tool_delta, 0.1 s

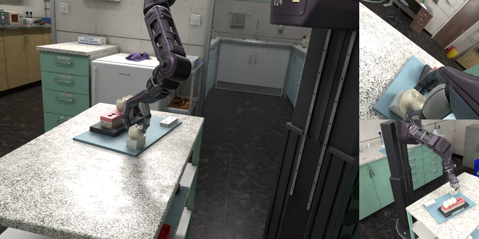R -92 296 768, 1 100 0, -90 1 44, 32, tips 13 17 104, 20 61 105, 5 62 105, -9 34 55, -18 33 49. Base. Camera 360, 3 32 95, 100 -8 0

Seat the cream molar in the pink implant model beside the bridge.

R500500494500500500484t502521495i499489497m500490496r500500497l501500498 B500500500
